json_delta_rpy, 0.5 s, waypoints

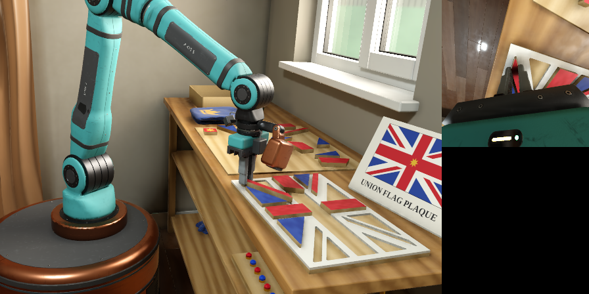R 241 -611 786, 0 0 -100, 98 20 0, 14. Camera -480 -1409 1202, 59 75 -30, 79 -61 5

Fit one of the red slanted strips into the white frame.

{"arm": {"position": {"x": 0.6, "y": 0.1, "z": -9.2}, "grip": 0.26}}
